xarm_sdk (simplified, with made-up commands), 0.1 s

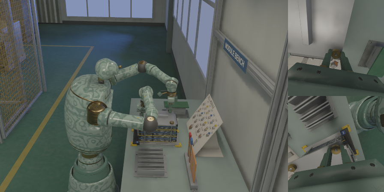R 387 -27 184, 0 -1 -100, -96 26 0, 27. L 575 125 183, 0 0 -100, 12 99 0, 27. Base. Camera 288 -1688 1155, 5 90 -43, 100 -4 2
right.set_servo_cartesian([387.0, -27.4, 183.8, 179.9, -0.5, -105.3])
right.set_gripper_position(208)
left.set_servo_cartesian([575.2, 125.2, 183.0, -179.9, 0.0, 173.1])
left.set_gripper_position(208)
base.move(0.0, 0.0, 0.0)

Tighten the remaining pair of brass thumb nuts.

right.set_servo_cartesian([386.4, -27.4, 184.3, 179.9, -0.5, -92.8])
right.set_gripper_position(293)
left.set_servo_cartesian([574.8, 124.3, 185.3, -179.9, 0.0, 185.1])
left.set_gripper_position(293)
base.move(0.0, -0.2, 0.0)
